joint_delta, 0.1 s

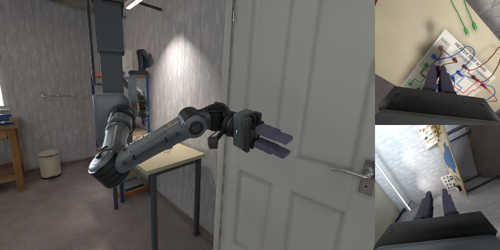R joints -29 69 62 99 -25 -70 1, 382 -847 1232, 30 -94 -16, 19 22 -96, 25. L joints 13 138 -56 109 -37 27 -32, 223 680 991, 7 9 -99, 78 -63 0, 11. Torso joints 355. Base. Camera 61 -1154 1355, 31 93 -20, 95 -31 2

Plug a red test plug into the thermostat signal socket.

R500500500500499501500500 L385472634442432615511489 B500500500
